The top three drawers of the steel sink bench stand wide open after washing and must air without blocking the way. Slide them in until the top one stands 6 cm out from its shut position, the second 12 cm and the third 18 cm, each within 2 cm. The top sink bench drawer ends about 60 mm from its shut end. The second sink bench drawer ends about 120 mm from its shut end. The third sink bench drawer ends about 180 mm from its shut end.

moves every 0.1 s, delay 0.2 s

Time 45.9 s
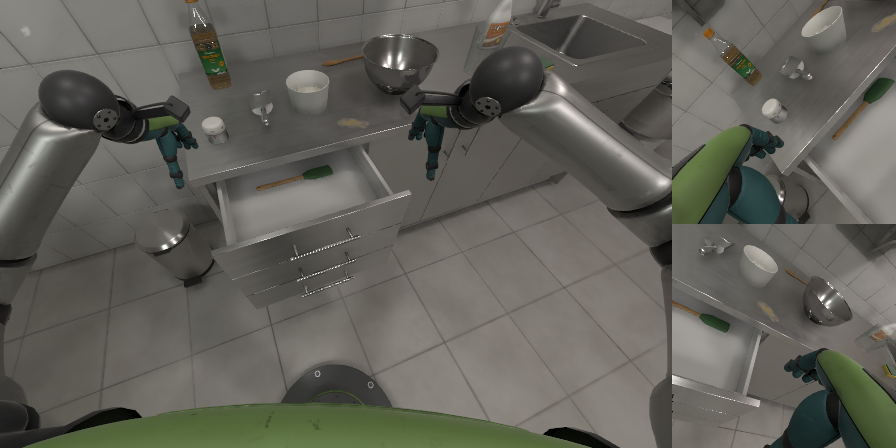C556 R542590351500600500490500599096t515488623i521606624m504606625r487607622l472604602e615572287 L419596351500600499510499401096t515512623i521394624m504394625r487393622l472396602e374588269

hold
L505505494501499500500
L512513486502498500500
L520521477503497501500
L526527470504497501500
L529531466505496501500
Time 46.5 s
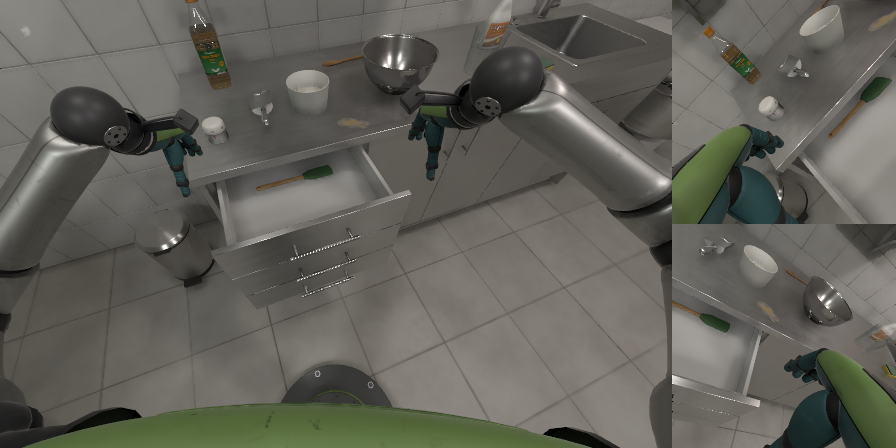C556 R542590351500600500490500599096t515488623i521606624m504606625r487607622l472604602e615572287 L422600347500600501513501401096t515512623i521394624m504394625r487393622l472396602e373590267

L529531466505496501500
L530532467505496501500
L530532467504496501500
L529531467504496501500
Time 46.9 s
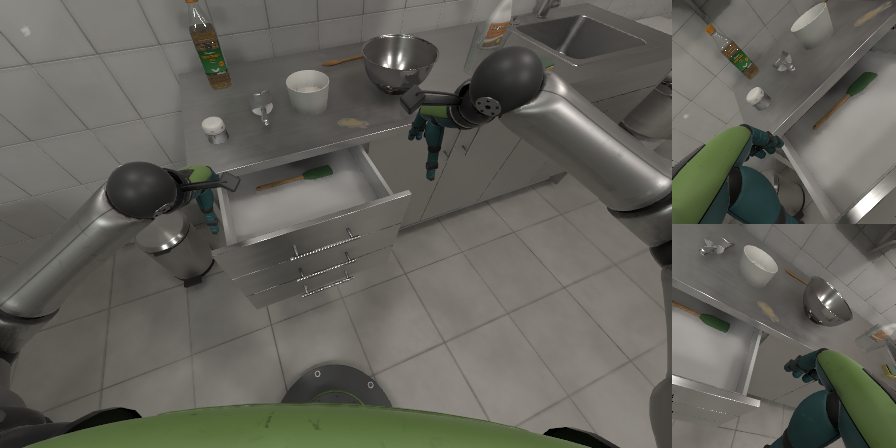C556 R542590351500600500490500599096t515488623i521606624m504606625r487607622l472604602e615572287 L435613333497600509518509402096t515512623i521394624m504394625r487393622l472396602e374598259

L529531466504496501500
L529532467505496501500
L529533467505496501500
L528535469505496501500e522524480
